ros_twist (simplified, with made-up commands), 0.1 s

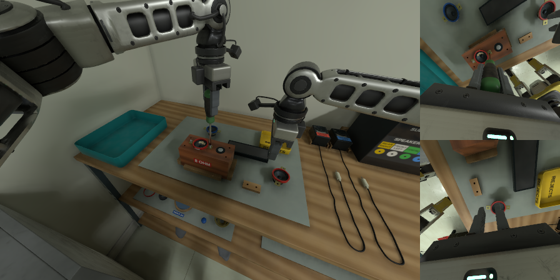R 425 -186 995, 0 -1 -100, 94 -35 1, 22. L 497 1 1102, 1 -1 -100, -89 -46 0, 29. Base. Head 0 40. Camera 124 1 1294, 77 1 -64, 1 -100 0

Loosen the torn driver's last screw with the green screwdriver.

right_twist: {linear: {x: 0.000, y: 0.000, z: 0.000}, angular: {x: 0.00, y: 0.00, z: 0.00}}
right_gripper: {position: 0.022}
left_twist: {linear: {x: 0.000, y: 0.000, z: 0.000}, angular: {x: 0.01, y: 0.00, z: 2.25}}
left_gripper: {position: 0.000}
cmd_vel: {linear: {x: 0.000, y: 0.000}, angular: {z: 0.00}}
head: {pan: 0.00, tilt: 0.00}
